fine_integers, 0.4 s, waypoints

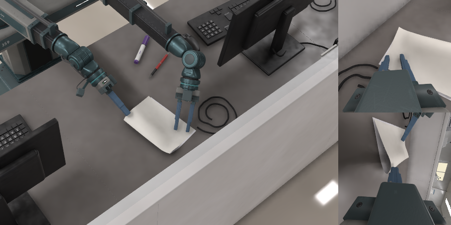R 696 -44 49, 86 15 -49, 51 -6 86, 0. L 847 83 15, 50 -59 -63, -76 -65 0, 30. Camera 1523 -609 1630, -39 36 -84, 63 78 4
69568,-4380,4906,16087,16427,10853,0,84657,8253,1533,23208,-10658,10959,2996

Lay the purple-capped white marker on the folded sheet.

67912,-3793,6816,17720,14921,13704,0,83855,9846,4076,22523,-9627,12519,2994
